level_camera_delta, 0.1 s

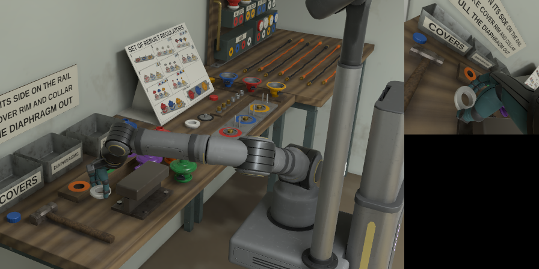R -233 781 1305, 0 100 0, -53 0 85, 47, tips 12 9 104, 20 68 105, 5 68 105. Base. Camera 850, 2 42 91, 100 -4 0

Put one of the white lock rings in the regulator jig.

R503444502500494500485t501518497i499489499m500491498 B500500500
